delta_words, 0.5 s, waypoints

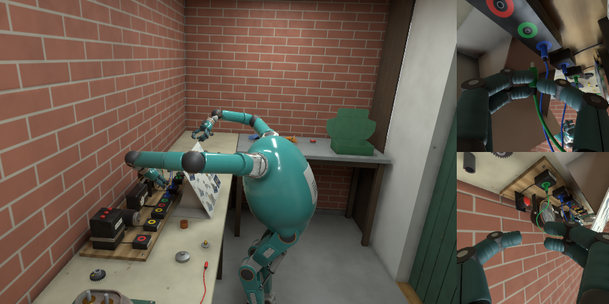R -188 511 1813, -53 59 -61, 73 -5 -68, 26, tips 0 -22 129, 12 21 130, -12 21 130. L -298 617 1348, 44 74 51, -71 -5 70, 4, tips 0 13 130, 12 -7 130, -12 -10 131. Base. Camera 752, 1 31 95, 100 -4 0

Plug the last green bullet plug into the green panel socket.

R right 0 L right 7 down 21 near 1 tipaway 8 ccw 5 tipright 5 close 3t500498499i500500500m500503498
